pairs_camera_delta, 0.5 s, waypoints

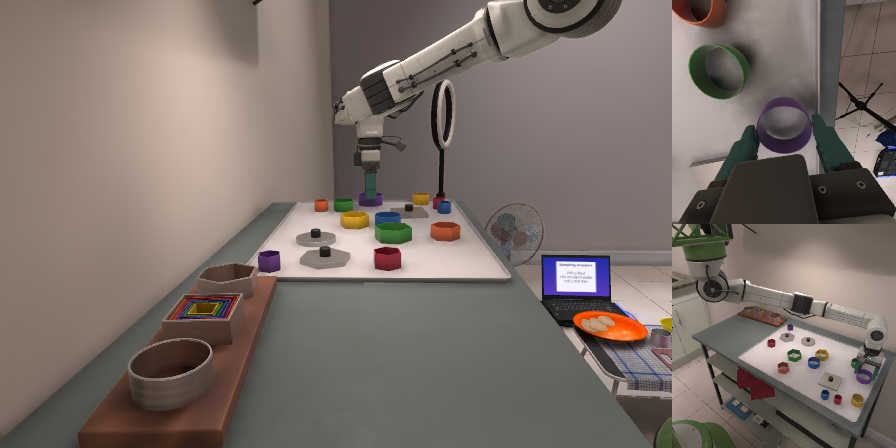R 98 -91 1351, 3 97 25, 2 -25 97, 68. Base. Camera 289, -3 -97 -25

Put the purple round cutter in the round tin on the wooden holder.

position x=-16 y=-55 z=-61 rotation rx=+0.0 ry=-0.1 rz=+0.0 grip=-3 | base forward=+0 left=+0 turn_left=+0.0
